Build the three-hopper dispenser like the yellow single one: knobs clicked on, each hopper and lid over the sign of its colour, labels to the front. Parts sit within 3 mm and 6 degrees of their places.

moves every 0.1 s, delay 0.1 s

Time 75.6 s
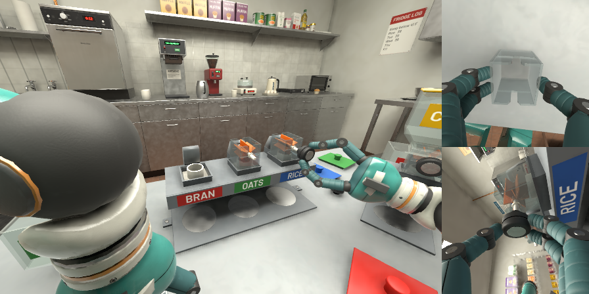C522 R551540333429483568467594489029t500477645i512523646m488523646e612532223 L476569270500600500590500545053t500535645i512465646m488465646e403499272 E500523

R500500500
R501499497
R501499495
R502500493
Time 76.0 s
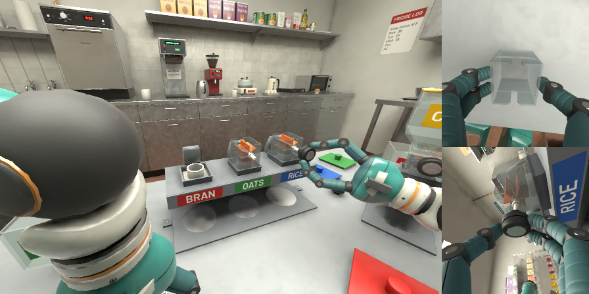C522 R551540332429483568467594488030t500477645i512523646m488523646e612532222 L477569270500600500590500545053t500535645i512465646m488465646e403499272 E500523

R502500495
hold
hold
hold
R499500502
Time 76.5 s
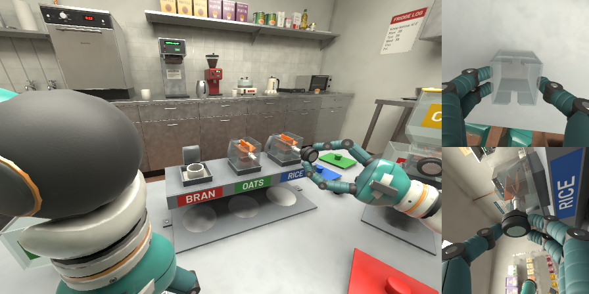C522 R552540331429483568467594489030t500477645i512523646m488523646e613532220 L477569270500600500590500545053t500535645i512465646m488465646e403499272 E500523

R499500504
R498500504
R498500504
R498500505500501500500
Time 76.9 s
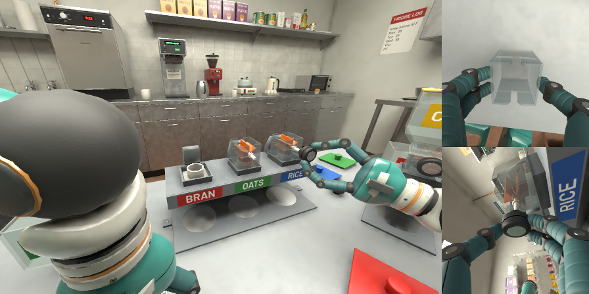C522 R551540332429483568467594489030t500477645i512523646m488523646e613532221 L477569270500600500590500545053t500535645i512465646m488465646e403499272 E500523

R498500506
hold
R499500504
hold
hold
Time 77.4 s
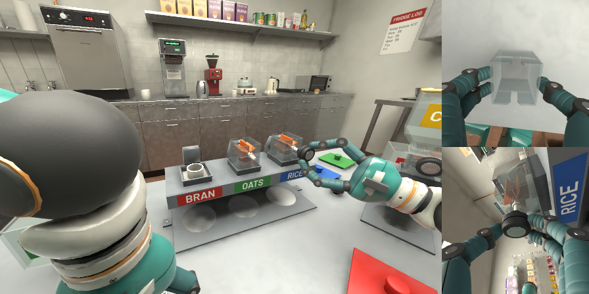C522 R551540333429483569467594489029t500477645i512523646m488523646e612532223 L477569270500600500590500545053t500535645i512465646m488465646e403499272 E500523

R500501499499501500500
R501501496499502500500
R500501496
hold
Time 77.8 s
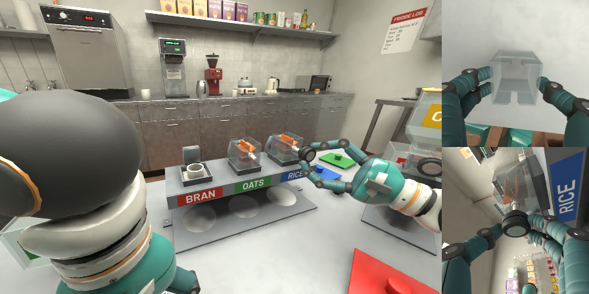C522 R551540332430484570467594488030t500477645i512523646m488523646e612532221 L477569270500600500590500545053t500535645i512465646m488465646e403499272 E500523

R500500501
R499500504
R498500505
R498500505
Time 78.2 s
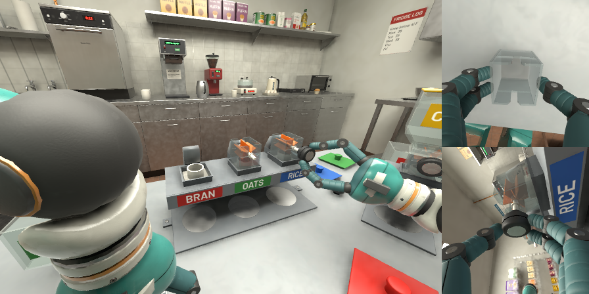C522 R551540333430484570467594489030t500477645i512523646m488523646e612533221 L477569270500600500590500545053t500535645i512465646m488465646e403499272 E500523

R499500504
hold
hold
hold
R498499504500501500500t500526489i500479493m500479493
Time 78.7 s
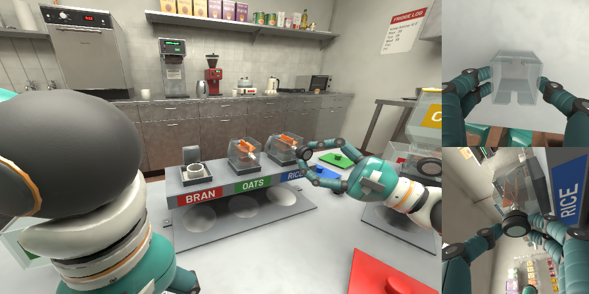C522 R551540334430484570467594489030t500477645i512523646m488523646e611533223 L477569270500600500590500545053t500535645i512465646m488465646e403499272 E500523

R497499508499501499500t500538478i500469486m500468486
R496499510499501499500t500540476i500467484m500466484
R496500511t500540476
R496500512t500539477
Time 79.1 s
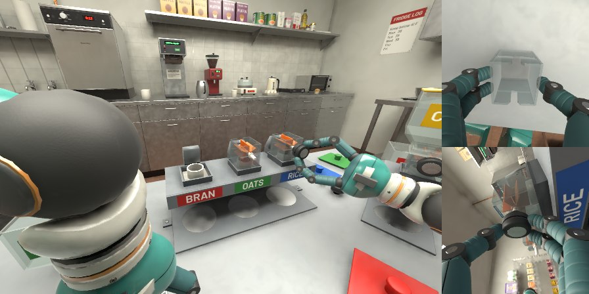C522 R549540337431485571467594488028t500478644i512523646m488523646e610533225 L477569270500600500590500545053t500535645i512465646m488465646e403499272 E500523

R496500515i500467486
R495500516t500539477
R494500516
R494499516
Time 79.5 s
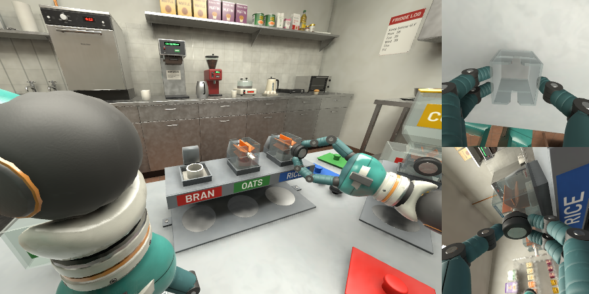C522 R549540339431485570467594488028t500478644i512523645m488523646e609533227 L476569270500600500590500545053t500535645i512465646m488465646e403499273 E500523

R494499515501501498500
R496498511506501484500
R497497507511501468500
R497497505513501461500
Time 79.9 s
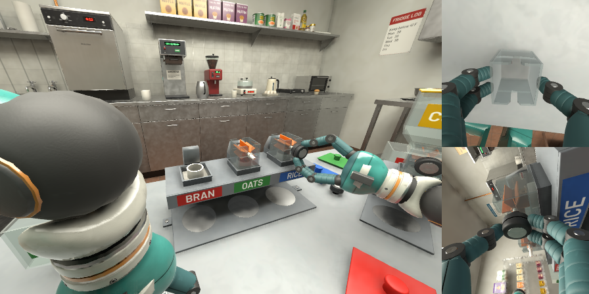C522 R549540338429492570483598493028t500478644i512523645m488523646e611531227 L476569270500600500590500545053t500535645i512465646m488465646e403499273 E500523

R497497504513501463500
R497498505509500477500
R498499505
R498499505501500498500
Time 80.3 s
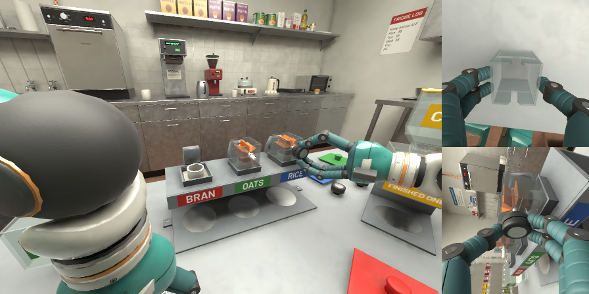C522 R549540337430512571525597508028t500478644i512523646m488523646e621518230 L477569270500600500590500545053t500535645i512465646m488465646e403499272 E500523

hold
hold
R498500503t500531485i500475491m500474490 L500496501
R499500502t500511497i500491498m500490498 L500490501
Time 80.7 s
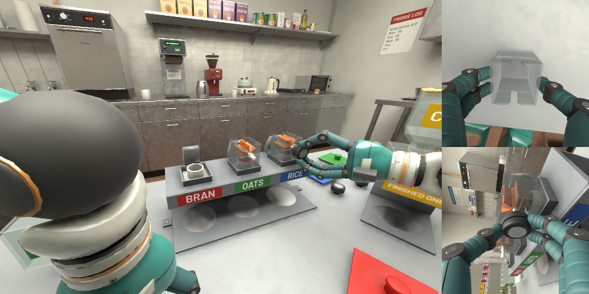C522 R549540337430512571525596508028t500478644i512523646m488523646e622517230 L477569270500600500590500545053t500535645i512465646m488465646e403499272 E500523

Rt500499500i500501500m500501500 L500481501
Rt500498500i500502500m500502500 L500475503
R499500502t500498500i500503500m500503500 L502473517500501500500
R499500500t500497500i500503500m500503500 L505474532499503500500
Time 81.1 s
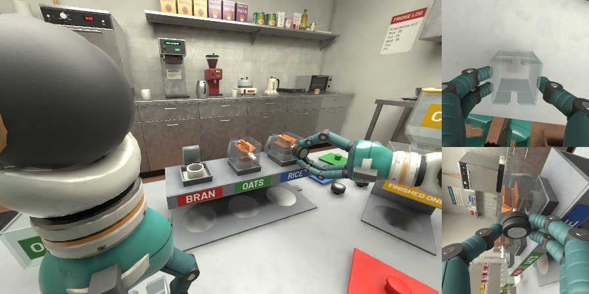C522 R549540337431512571526596508033t500475644i512526646m488526647e622517229 L477560271500600500590500544053t500535645i512465646m488465646e402495273 E500523

R501500495 L506471540499503500500
R504500489 L506467543500503500500
R507500482t500498500i500502500m500502500 L507465543500503500500
R510497477t500502501i500497500m500496500 L508465542500503500500
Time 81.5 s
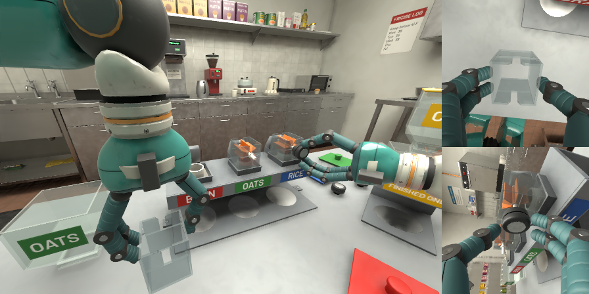C522 R550540334431512571526596508038t500473644i512528646m488528647e623517227 L479547289500600499592500540053t500535645i512465646m488465646e405485277 E500523

R516483476495503498500t500509501i500489500m500488500 L507466543
R522467477491505497500t500510501i500489501m500488500 L506466543501502500500
R526457480489505496500t500509501i500490501m500495500 L505470544501503500500
R530454484489505496500t500504500i500495500m500495500 L504477544500503500500
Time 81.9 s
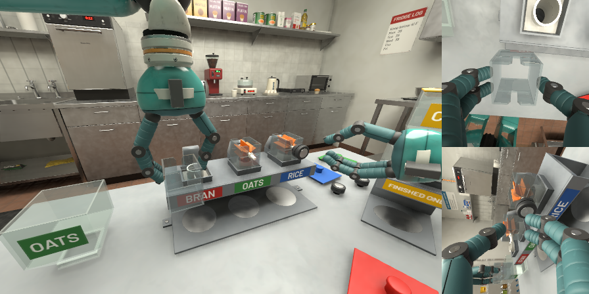C522 R558530324435521573529596498021t500481645i512519647m488518647e632504219 L482532308500600499593500537053t500535645i512465646m488465646e412476281 E500523

R534451489489506496500i500498499m500497499 L502488541500502500500
R536452493489506496500t500507497i500495498m500492498 L501498536
R538454496490505496500t500503499i500498499m500498499 L500504528501501500500
R541455499490505497500t500507497i500494498m500495498 L500505520
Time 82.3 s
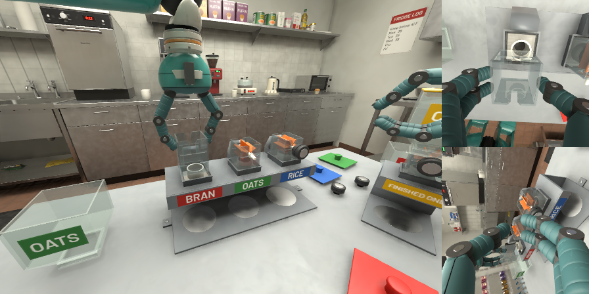C522 R573510319443537573534592480010t500486644i512514646m488513646e638465215 L483528325500600498594501534053t500535645i512465646m488465646e421472284 E500523

R545458500490505497500t500511496i500491497m500492497 L500503511
R549463501489505496500t500496502i500502502m500502502
R551471503488506496500t500493503i500505502 L500500500
R554478503488506496500m500506502e498495496
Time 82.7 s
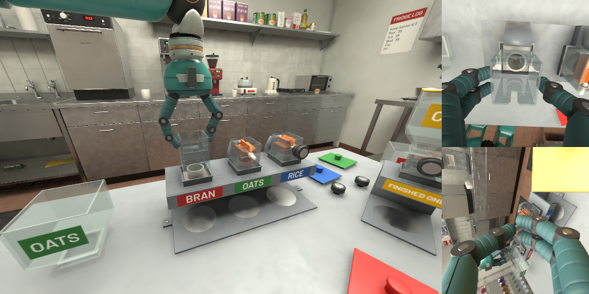C522 R594494319451552570537585462004t500490643i512511645m488510645e634444207 L484529329500600499594500533053t500535645i512465646m488465646e424473284 E500523

R557488500489506496500e501502500
R557498497489506496500m500501500 L500500500
R555511491489506496500
R551521485489506495500
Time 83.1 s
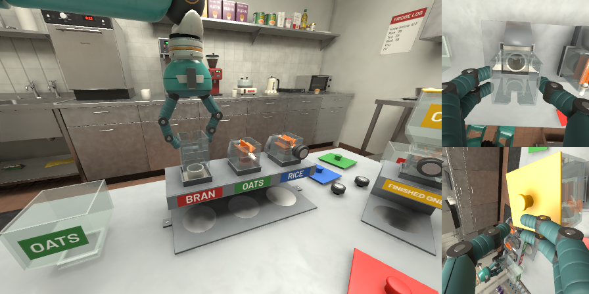C522 R619490319461566564537575445012t500485645i512514646m488514646e634444207 L483529329500600499594500534053t500535645i512465646m488465646e424473284 E500523

R541532481489506495500
R531541480489506496500
R519549479489506496500
R508553478489506496500
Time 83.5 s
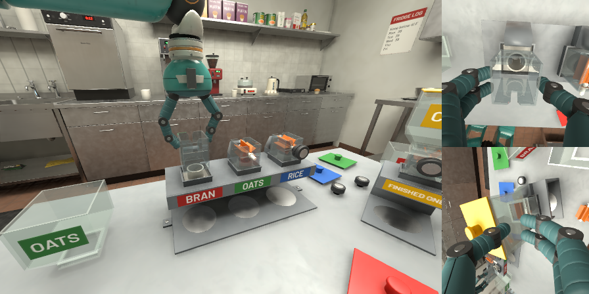C522 R636506310471579555536562430013t500485645i512514646m488515647e634445207 L483529329500600499594500534053t500535645i512465646m488465646e424473284 E500523

R499554477490505496500
R494554477490505496500
R490554477490505496500
R488554477490505496500
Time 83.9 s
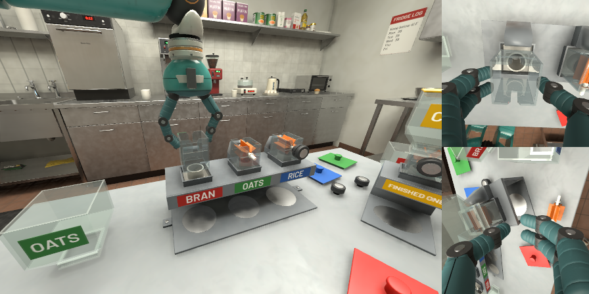C522 R635530300480588543533548419013t500485645i512514646m488515647e635447207 L483529329500600499594500534053t500535645i512465646m488465646e424473284 E500523

R488553479490505496500
R488552481491505496500
R490546485492505497500
R491539488493504497500
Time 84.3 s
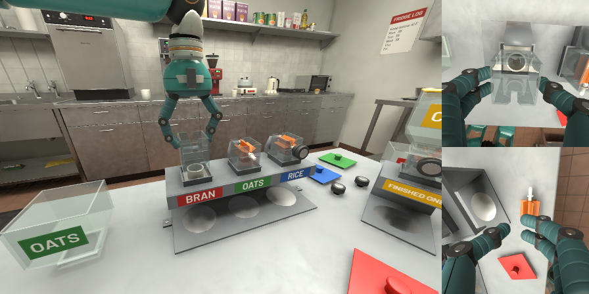C522 R630554291488594532529534411013t500485645i512514646m488515647e637455209 L483529329500600499594500534053t500535645i512465646m488465646e424473284 E500523

R493531491494503498500
R495522495496502499500
R498511497498501499500
R500503499499501499500
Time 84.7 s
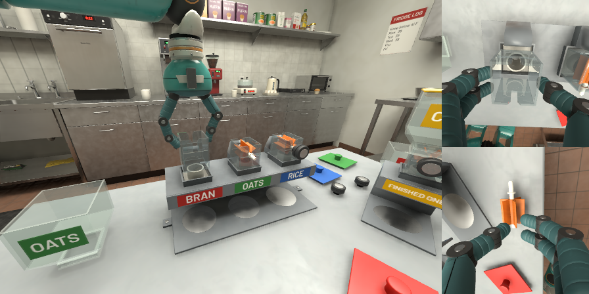C522 R627566287491596525526526407013t500485645i512514646m488515647e638465212 L483529329500600499594500534053t500535645i512465646m488465646e424473284 E500523

hold
hold
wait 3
L500501500
hold
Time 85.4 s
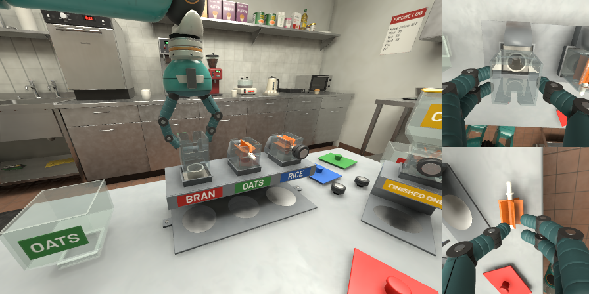C522 R627566287492597524526526407013t500485645i512514646m488515647e638465212 L483529329500600499594500534053t500535645i512465646m488465646e424473284 E500523

hold
hold
R501507501e499503504 L501504502501501501500
R502514502 L501508504
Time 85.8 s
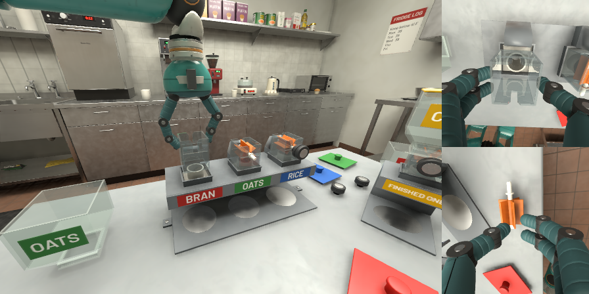C522 R627566287492597525526526407013t500485645i512514646m488515647e639465212 L483530329500600500594500533053t500535645i512465646m488465646e424473284 E500523

R501517503 L500513503
R499515503t500503500i500497500m500496500 L500513501501499500500
R499512503t500504500i500496500m500495500 L500512499
R500508502t500504500i500496500m500495500 L500509499500500500500
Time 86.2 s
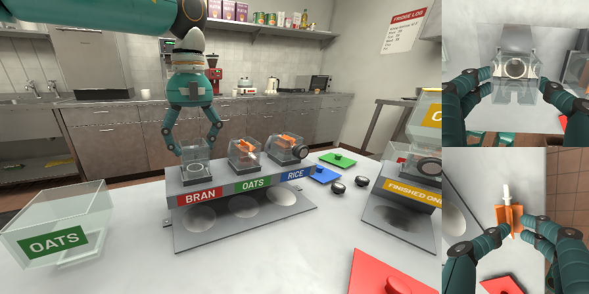C522 R627573289492597524526526407010t500486645i512513646m488513647e639470215 L484535330499600501594500533053t500535645i512465646m488465646e425475284 E500523

Rt500504500i500496500m500495500 L500506500
R500501500t500504500i500496500m500495500 L500504500
Rt500504500i500496500m500495500 L500502500
Rt500499500i500495500m500499500
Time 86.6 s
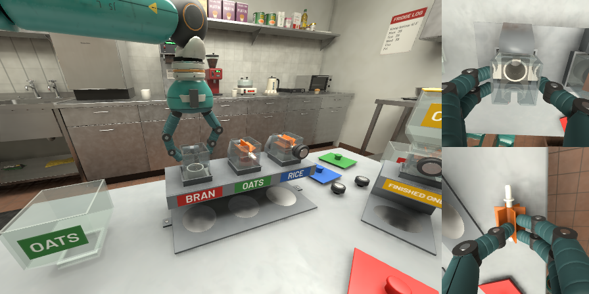C522 R627574289492597525526526407001t500490645i512509647m488508647e639472215 L484537330499600501594501533053t500535645i512465646m488465646e425477284 E500523

Rt500503498i500498499m500497498
Rt500510495i500495497m500493496
Rt500516493i500492496m500489495
Rt500516492i500490495m500488494
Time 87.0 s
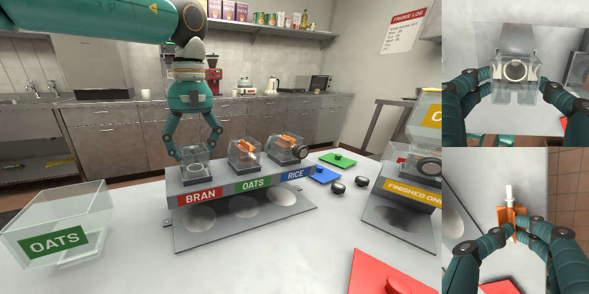C522 R627574289492597524526526407000t500491645i512507646m488506646e639472215 L484537330499600501594501533053t500535645i512465646m488465646e425477284 E500523

R500499500m500488495 Lt500487498i500511498m500510499
R500495500t500514493 L500501500t500496500i500504500m500503500
R500489500 Lt500501500i500499500m500499500
R500481501 L500500500t500502500i500498500m500498500
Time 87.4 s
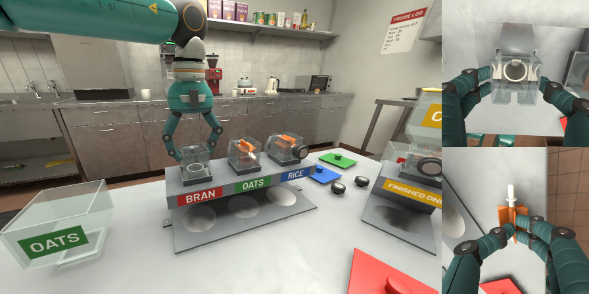C522 R628573289492597524526526407000t500492645i512507646m488506646e639471215 L484537330499600501594501533054t500536645i512465647m488464647e425477284 E500523

R496475501500501500500 L500497500t500503500i500497500m500497500
R480475505499507501500 L500492500t500504500i500496500m500496500
R461479510497515502500 L500486500t500505500i500496500m500496500
R449482514496518502500 L500480501
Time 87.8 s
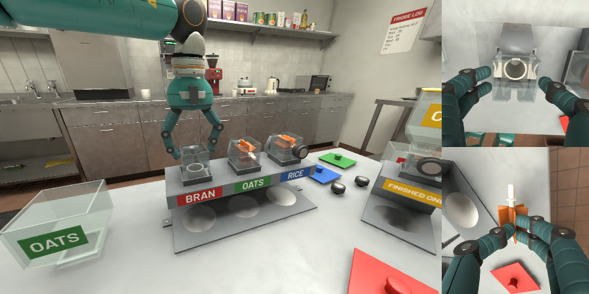C522 R622563290493597524518525405000t500492645i512507646m488506646e638465214 L484535330499600501594501533062t500539645i512461646m488461647e425476284 E500523

R444483515497518501500 L499476498t500495500i500505500m500505500
R443484515497517501500 L492483482t500495500i500505500m500505500
R443484514497516502500 L485494466t500495500i500505500m500505500
R442484514497516502500 L480506457t500499500i500501500m500501500
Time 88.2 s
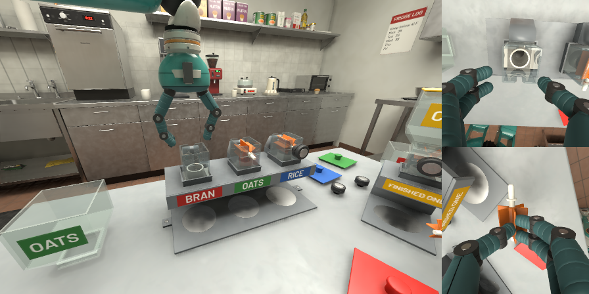C522 R598555297497598520493520402000t500492645i512507646m488506646e637472222 L481527325499600501594501533057t500537645i512464647m488463647e421472284 E500523

R442483514497516502500e483523542 L478514455t500495500i500504500m500504500
R442483514497516501500e478520545 L476522457t500498500i500503500m500503500
R443482513497516501500 L474525459t500495499i500505499m500505499
R444480512497515501500 L474525461t500500501i500501500m500501500
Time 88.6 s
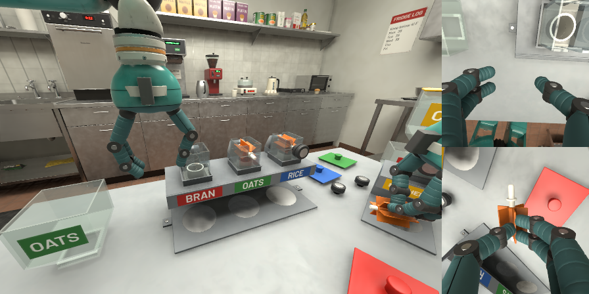C522 R572547303500599517469516406000t500492645i512507646m488506646e630483240 L471534306499600501594500533050t500534645i512467647m488467647e405475278 E500523

R444480511497515502500 L476525463t500501500
R444478512498516502500 L480519467
R445477512498516501500 L483514471
R445476512497516501500 L487509477
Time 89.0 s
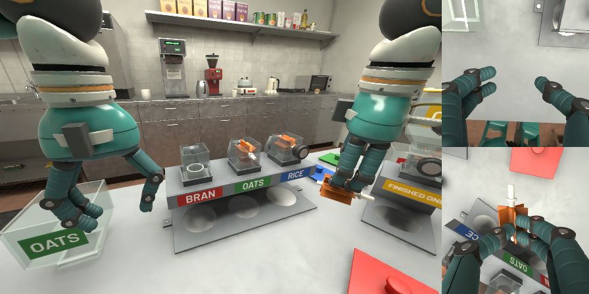C522 R548538308501599513448512415000t500492645i512507646m488506646e614488260 L462543290499600501594500533050t500534645i512467646m488467647e392479270 E500523

R445476513497516502500e451491536 L491506483
R446476515497516502500e451479532 L495503491
R447477516497517502500e450476528
R446479519498517502500e448473523
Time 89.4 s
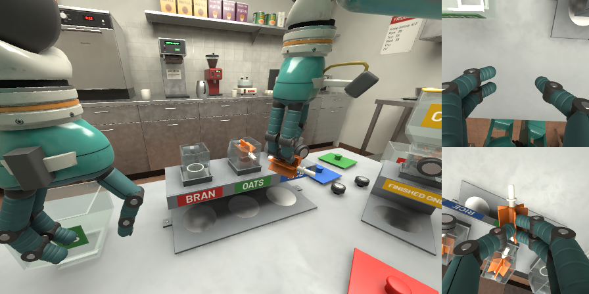C522 R524527313502600507429507430000t500492645i512507646m488506646e593484276 L458546284499600501594500533050t500534645i512467647m488467647e386480266 E500523

R446483521497517502500e444478519
R446485523498517502500
R448491523498516502500
R453495521498514501500
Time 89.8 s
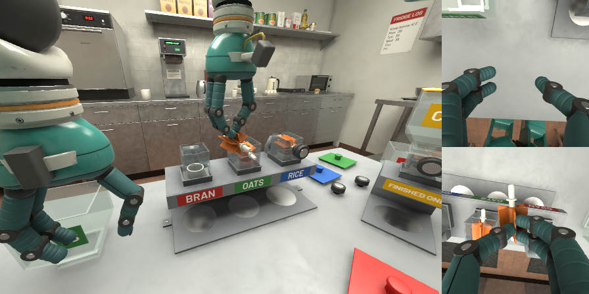C522 R500520322501600502413502451000t500492645i512507646m488506646e568474285 L458545284499600500594501533050t500534645i512467647m488467647e386480266 E500523

R460499517499511501500
R469502512500508501500
R478502508500505501500 L500500500
R489501504500503501500
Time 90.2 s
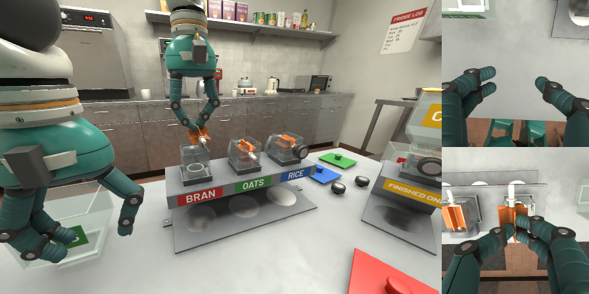C522 R484520329501600500406500465000t500492645i512507646m488506646e545471285 L458545284499600500594501533050t500534645i512467647m488467647e387480266 E500523

R497500502
hold
hold
hold
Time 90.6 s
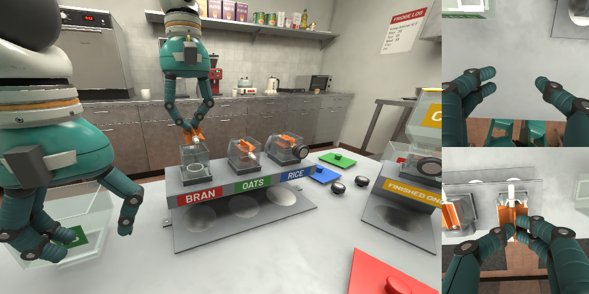C522 R482520329500600500406500466000t500492645i512507646m488506646e541471284 L458545284499600500594501533050t500534645i512467647m488467647e386480266 E500523

hold
R500501501
L499500500
hold
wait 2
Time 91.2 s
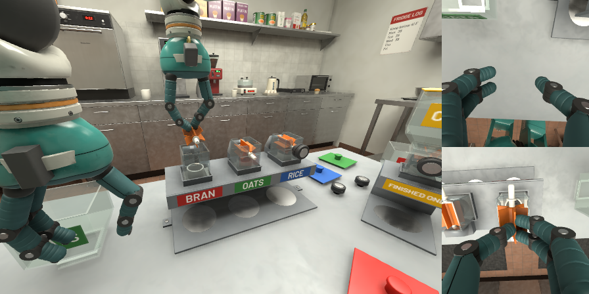C522 R482520330500600500406500466000t500492645i512507646m488506646e541471284 L458545284499600500594501533050t500534645i512467647m488467647e386480266 E500523

R499506500500498500500
R499512500501497500500
R499516500 L500500500
R500517500
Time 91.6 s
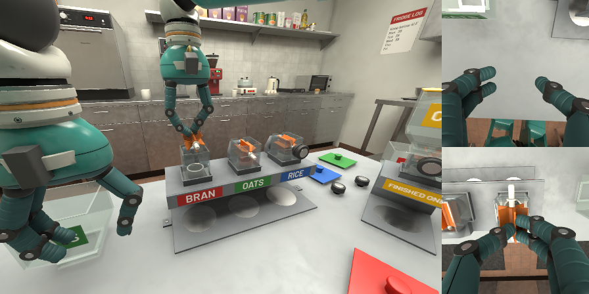C522 R481524330500600501407500464000t500492645i512507646m488506646e541472284 L458545284499600500594501533050t500534645i512467647m488467647e386480266 E500523

R500518500
R500517500
R500513500
R501509500
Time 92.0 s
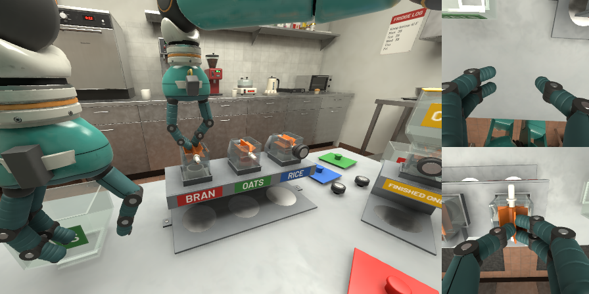C522 R481531330500600501407500464000t500492645i512507646m488506646e541476284 L458545284499600500594501533050t500534645i512467647m488467647e386480266 E500523

R500505500
R500503500
hold
hold
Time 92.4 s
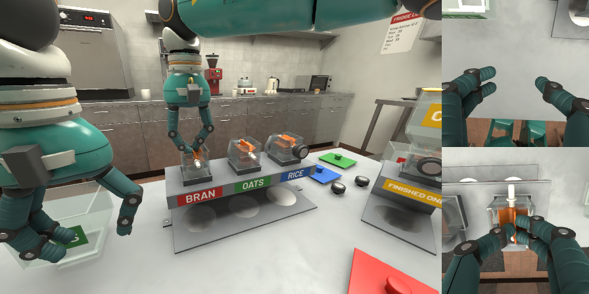C522 R481533330500600501407500464000t500492645i512507646m488506646e541478284 L458545284499600500594501533050t500534645i512467647m488467647e386480266 E500523

hold
R500501500t500507497i500494497m500494497
Rt500501500i500499500m500499500
R500500500t500499500i500501500m500502500
R500497500t500498500i500503500m500503500
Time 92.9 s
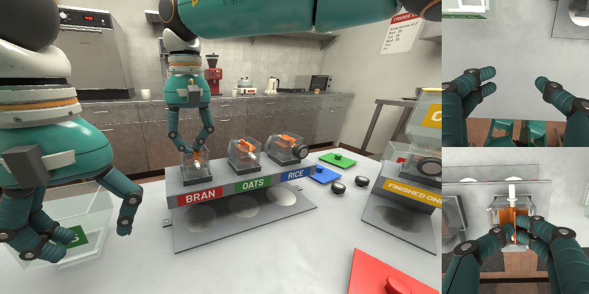C522 R481534330500600501407500464000t500491645i512508646m488507647e541478284 L458545284499600500594501533050t500534645i512467647m488467647e386480266 E500523

R500492500t500498499
R500487500i500502500
R500480500t500499500m500503500
R500477500t500496500i500504500m500506500
